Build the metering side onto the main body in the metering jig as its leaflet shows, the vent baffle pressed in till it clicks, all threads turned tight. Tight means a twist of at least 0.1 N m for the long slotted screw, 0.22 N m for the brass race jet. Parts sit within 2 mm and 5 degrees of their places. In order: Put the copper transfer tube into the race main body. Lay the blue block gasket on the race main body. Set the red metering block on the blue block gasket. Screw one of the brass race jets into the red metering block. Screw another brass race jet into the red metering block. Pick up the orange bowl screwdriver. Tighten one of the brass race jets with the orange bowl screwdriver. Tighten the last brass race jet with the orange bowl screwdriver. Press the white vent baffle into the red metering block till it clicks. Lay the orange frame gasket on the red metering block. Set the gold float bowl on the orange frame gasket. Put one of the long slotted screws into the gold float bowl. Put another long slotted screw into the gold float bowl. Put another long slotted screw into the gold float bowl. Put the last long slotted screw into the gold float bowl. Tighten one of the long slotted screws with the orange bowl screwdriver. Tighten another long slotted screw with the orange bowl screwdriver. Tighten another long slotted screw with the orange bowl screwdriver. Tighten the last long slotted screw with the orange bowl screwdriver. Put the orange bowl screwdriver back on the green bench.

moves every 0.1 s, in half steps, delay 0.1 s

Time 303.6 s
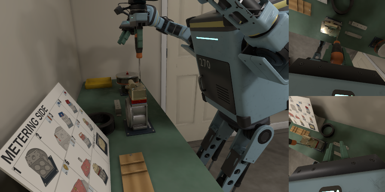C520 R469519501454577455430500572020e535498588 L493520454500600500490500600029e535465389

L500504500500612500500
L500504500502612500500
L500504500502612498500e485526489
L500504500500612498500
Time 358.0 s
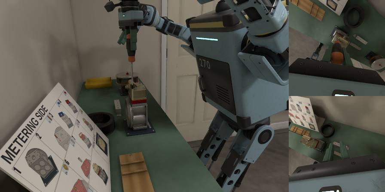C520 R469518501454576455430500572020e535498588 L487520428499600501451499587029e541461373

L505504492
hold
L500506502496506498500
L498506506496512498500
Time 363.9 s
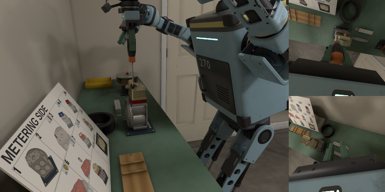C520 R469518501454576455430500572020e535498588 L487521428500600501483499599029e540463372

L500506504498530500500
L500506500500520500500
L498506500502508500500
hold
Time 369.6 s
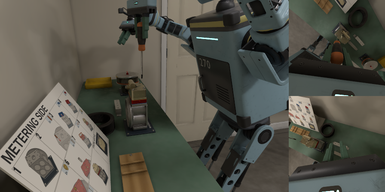C520 R469519501454577455430500572020e536497588 L497511432499600499424500565029e547455373

L500528502500482500500e498502498
L500526500
L500514500
hold
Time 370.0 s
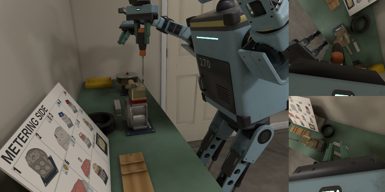C520 R469518501454576455430500572020e536497588 L497516432500600499416500554029e546456373

L500502500
hold
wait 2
L500500498502496500500
L500500496502492500500
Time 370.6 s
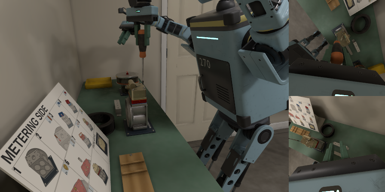C520 R469518501454576455430500572020e536497588 L497517432500600499416500554029e546456372

L500502496502492500500
L502504498500494500500
L500506500
L500506502
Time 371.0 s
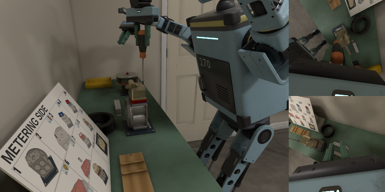C520 R469518501454576455430500572020e536497588 L497517431500600500413500550029e547456372

L500506500
L500506500
L500508500
L500508500
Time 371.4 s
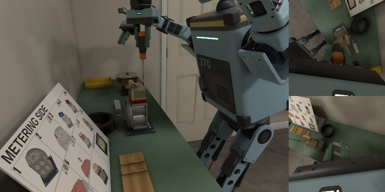C520 R469518501454576455430500572020e536497588 L497519431500600500413500550029e546456372

L500506500
L500500500
hold
hold
hold
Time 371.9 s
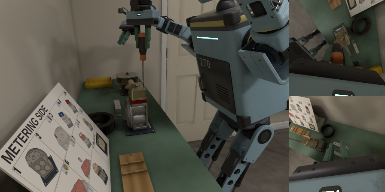C520 R469518501454576455430500572020e536497588 L497519431500600500413500550029e546456372

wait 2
L500502500
L500504500
L504504496
L508504495
L511504493
L513504493
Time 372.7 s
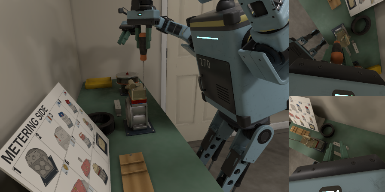C520 R469519501454576455430500572020e536497588 L498519431498600501413497550029e547456370

hold
L504504498498502498500
L498506502498506496500
L494506504498512496500
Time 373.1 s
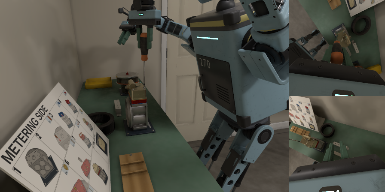C520 R469519501454577455430500572020e536497588 L499520430498600501414498552029e547456370

L494504504498524498500
L498504502500530500500
L500504500500520500500
L500504500502508500500
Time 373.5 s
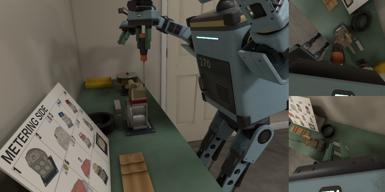C520 R469518501454576455430500572020e536497588 L498520431500600500424500565029e545458370

hold
hold
L500504500500548500500
L498504500500596500500
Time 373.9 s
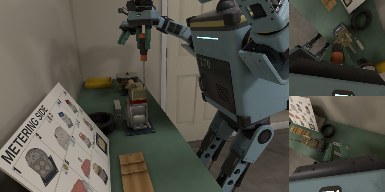C520 R469518501454576455430500572020e536497588 L498520431499600500434500575029e544459369

L498504500500614500500
L498504500500614500500e481530485
L498504500500616502500
L498504500500616502500
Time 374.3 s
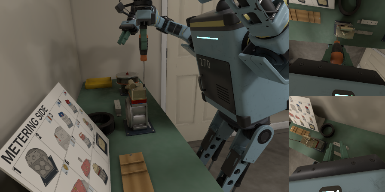C520 R469518501454576455430500572020e536497588 L498520431500600500513500599029e540466366

L498504500500616500500
L498504500500616500500
L498504500500616500500e484528493
L498504500500614500500
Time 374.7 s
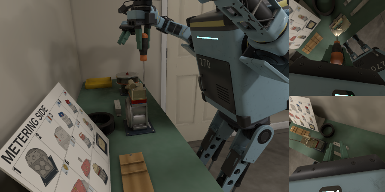C520 R469518501454576455430500572020e536497588 L498520431500600500584500554029e536473364

L500504500500616500500
L500504500500616500500
L500504500500616500500e486528497
L500504500500614500500
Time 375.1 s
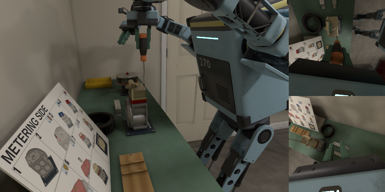C520 R469518501454576455430500572020e536497588 L498520431499600500596501472029e533479363

L500504502500616500500
L500504502498616500500
L500504502498616500500e490522501
L500502500500606500500
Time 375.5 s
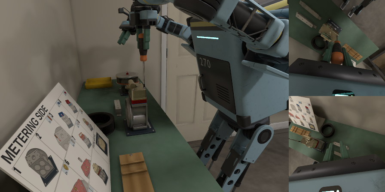C520 R469519501454576455430500572020e536497588 L498520431500600500541500409029e530484364

L500496498500558500500e502496498
L498488500500500500500e512472501
L500486500500442500500e516464501
L500492502500402500500e516468501
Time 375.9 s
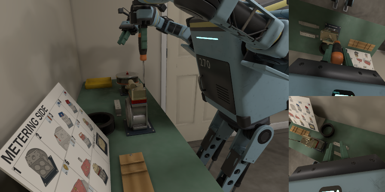C520 R469518501454576455430500572020e536497588 L498518431499600500535500406029e532480364

L500500500502384498500e514474499
L498496500502382500500
L500504500500380498500
L500498502500380500500e518468505
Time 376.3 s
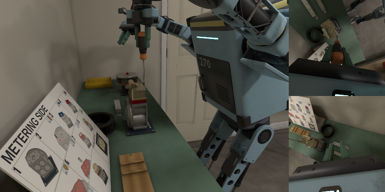C520 R469519501454577455430500572020e536497588 L498518431500600500595500468029e534475364

L500498502502382500500
L502498500502384500500
L500500500502390500500
L500500500500396500500
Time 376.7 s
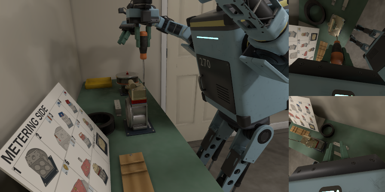C520 R469518501454576455430500572020e536497588 L498518431499600500586500552029e538469365

L502500502500396498500
L500498502502388498500
L500498502502382500500
L502500502500382500500e523464520
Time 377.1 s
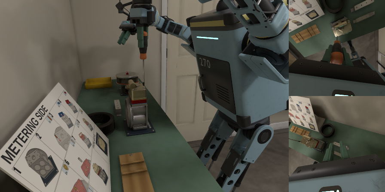C520 R469518501454576455430500572020e536497588 L498518432500600501519500598029e541463367

L502502502500412500500
L500502500500460500500
hold
hold
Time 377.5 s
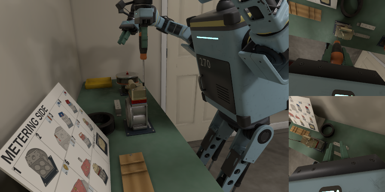C520 R469518501454576455430500572020e536497588 L498519432499600500479500598029e544460370

L500500500
hold
hold
L500502500500498500500
L502504498500494500500
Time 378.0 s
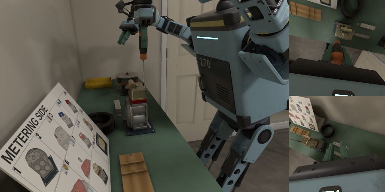C520 R469518501454576455430500572020e536497588 L498519432499600500479500598029e544460370

L502506498
L502506498
L500504496
L501504492
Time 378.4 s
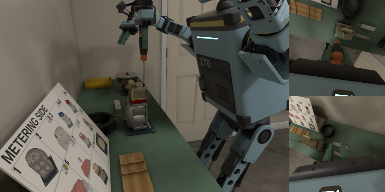C520 R469518501454576455430500572020e536497588 L498520432499600500477499597029e544460369

L503504488
L503504486
L503504488
hold
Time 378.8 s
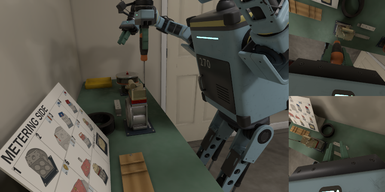C520 R469519501454576455430500572020e536497588 L499520430499600502477498597029e545460366

L500504500496502498500
L498506506496508498500
L498506506496520500500
L500504504498530500500
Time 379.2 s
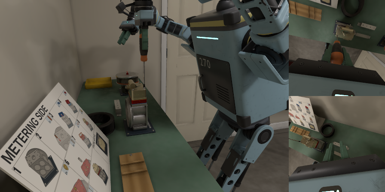C520 R469518501454577455430500572020e536497588 L498520431500600500484500599029e543461368

L500504502500554500500
L498504500500584500500e487522489
L498504500500602500500
L498504500500606500500
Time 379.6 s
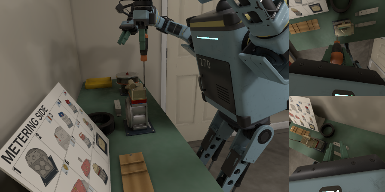C520 R469519501454577455430500572020e536497588 L498520431500600500539500592029e540465366

L498504500500606500500
L498504500500606500500e483530489
L500504502502608500500
L500504502500608500500
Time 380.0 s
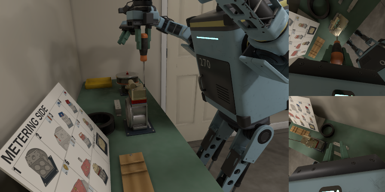C520 R469518501454576455430500572020e536496588 L498520431499600500593501537029e537471364

L500504502500608500500e484530493
L500504502500606500500
L500504502500606500500
L500504502500608500500e488524497
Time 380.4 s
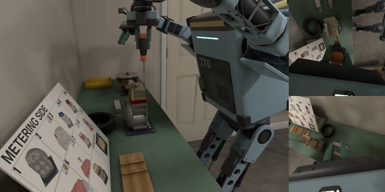C520 R469518501454576455430500572020e536497588 L498520431499600499591501460029e533477364

L500504502500608498500
L500504502500606498500
L500498500500574498500
L500490500502522500500
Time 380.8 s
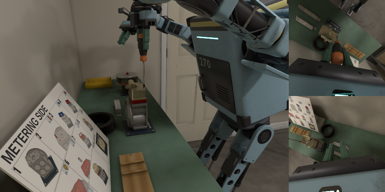C520 R469519501454577455430500572020e536497588 L498520431499600500543500410029e531482364

L500488500502464500500
L500490500502414500500e512472503
L500498500502388498500e516466503
L500498500502382498500
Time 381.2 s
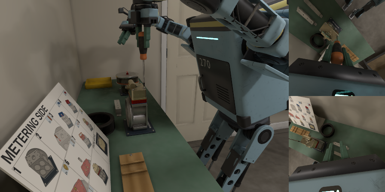C520 R469519501454577455430500572020e536497588 L498519431500600500583500444029e533478364

L500496502502382500500
L500502500500380498500
L500500500500382498500e518468507
L500500502502382500500
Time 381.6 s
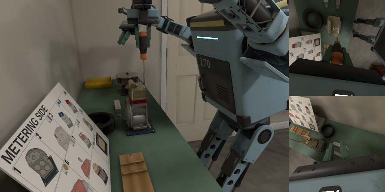C520 R469518501454576455430500572020e536497588 L498519431500600500596500529029e536471365

L502500502502382500500
L502498502500380500500
L500498500500380498500e521464516
L500500502502382498500
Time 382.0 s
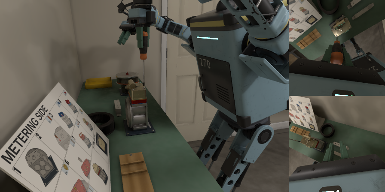C520 R469518501454576455430500572020e536497588 L498518432500600500536500593029e541464367

L500500502502382500500
L500500502500382500500e525464522
L500500502500412500500
L500502500500458500500
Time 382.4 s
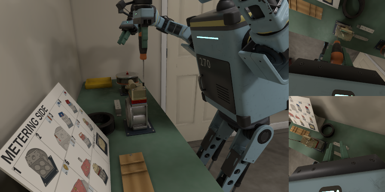C520 R469518501454576455430500572020e536497588 L498518432499600500458499591029e545457371

hold
hold
hold
hold
L502502498
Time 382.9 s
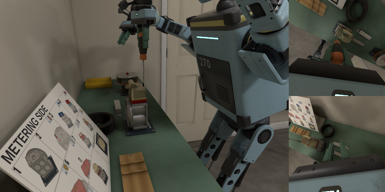C520 R469518501454576455430500572020e536497588 L498519432499600500454499589029e545457371

L502504496500498500500
L502506496
L500506498
L502504496
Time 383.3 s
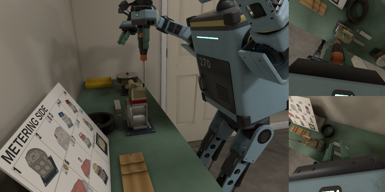C520 R469518501454576455430500572020e536497588 L498520431499600500453499588029e546457370

L505504492
L505504490
L505504488
L505504490
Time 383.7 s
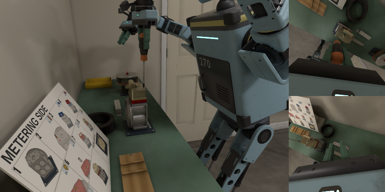C520 R469519501454576455430500572020e536497588 L499520430499600501453498588029e546457368

hold
L500506502496506498500
L498506506496514498500
L498504506496524498500
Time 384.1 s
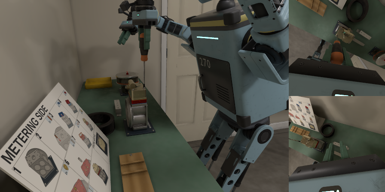C520 R469518501454576455430500572020e536497588 L499520430499600501456498590029e546458369

L498504502498538498500
L498504500500566500500
L500504500500594500500e483526485
L500504500500610500500
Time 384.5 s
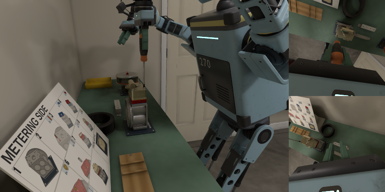C520 R469518501454576455430500572020e536497588 L498520431499600500493500600029e543462367

L498504500500612500500
L498504500500612500500
L498504500500612500500e483530489
L498504500500610500500
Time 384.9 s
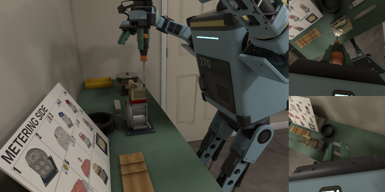C520 R469519501454577455430500572020e536497588 L498520431499600500569501572029e538469365

L500504502500610500500
L500504502500612500500
L500504502500612500500e484528495
L500504500500612500500
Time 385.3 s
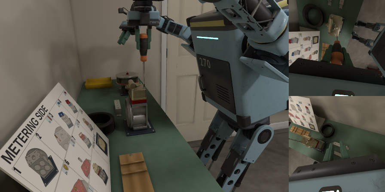C520 R469518501454576455430500572020e536497588 L498520431499600500600501498029e535475364

L500504500500612500500
L500504500500612500500
L500504502500610500500e488524499
L500504502498612500500
